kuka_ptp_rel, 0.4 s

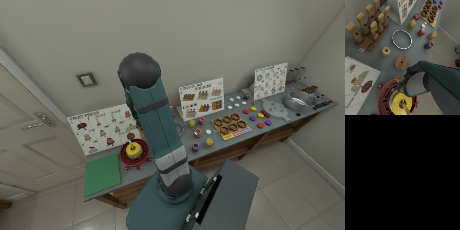R joints 23 24 122 37 115, 452 -140 220, 40 42 -81, -63 -52 -58, 0, tips 19 53 118, 23 54 76, 5 54 80. Torso joints 753. Base. Head -53 49. Camera -13 111 902, 40 -53 -75, -80 -60 0

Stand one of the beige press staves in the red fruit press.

PTP_REL {A1 -2.72, A2 -2.75, A3 8.71, A4 -5.14, A5 -15.78}
